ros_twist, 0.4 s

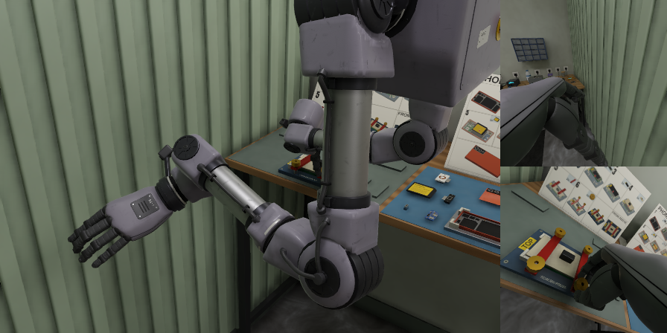R 362 -335 915, 1 1 -100, -15 -99 -1, 19, tips 14 30 124, 22 64 125, 5 63 124, -12 43 56, -28 40 51. L 414 365 1063, 59 18 -78, -6 -96 -26, 96, tips 15 12 123, 26 -105 124, 5 -106 125, -16 -106 122, -40 -102 103. Base. Camera -290 846 1630, 54 -70 -47, -79 -61 -1

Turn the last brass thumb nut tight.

right_twist: {linear: {x: 0.001, y: 0.001, z: 0.001}, angular: {x: -0.02, y: 0.00, z: -1.49}}
right_gripper: {position: 0.020}
right_thumb: {thumb_x: -0.011, thumb_y: -0.038, thumb_z: 0.010}
right_index: {index_x: 0.003, index_y: 0.018, index_z: 0.007}
right_middle: {middle_x: 0.000, middle_y: 0.011, middle_z: 0.007}
right_ring: {ring_x: 0.000, ring_y: 0.000, ring_z: 0.000}
right_little: {little_x: 0.000, little_y: 0.000, little_z: 0.000}
left_twist: {linear: {x: 0.000, y: 0.000, z: 0.000}, angular: {x: 0.00, y: 0.00, z: 0.00}}
left_gripper: {position: 0.096}
left_thumb: {thumb_x: 0.000, thumb_y: 0.000, thumb_z: 0.000}
left_index: {index_x: 0.000, index_y: 0.000, index_z: 0.000}
left_middle: {middle_x: 0.000, middle_y: 0.000, middle_z: 0.000}
left_ring: {ring_x: 0.000, ring_y: 0.000, ring_z: 0.000}
left_little: {little_x: 0.000, little_y: 0.000, little_z: 0.000}
cmd_vel: {linear: {x: 0.000, y: 0.000}, angular: {z: 0.000}}
